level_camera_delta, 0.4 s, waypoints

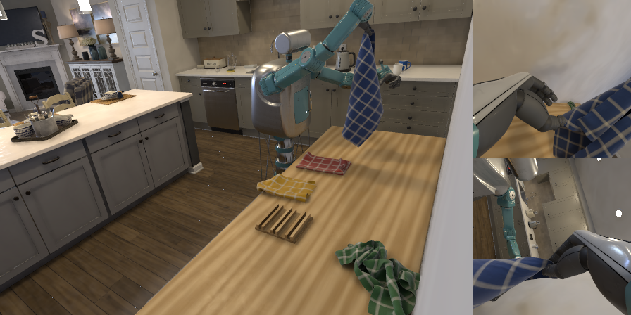R 599 136 1505, 59 73 35, -1 -42 91, 0, tips 14 37 126, 17 49 125, 5 48 126. L 751 415 1604, -76 15 -63, -64 0 77, 34, tips 15 -22 124, 21 -71 125, 4 -72 125. Base. Camera 1616, -5 43 90, 99 11 0

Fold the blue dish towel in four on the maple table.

R500500500500500500500t504527489i502486494m500491496 L479499474498530502501t500500500i500500501m500500500
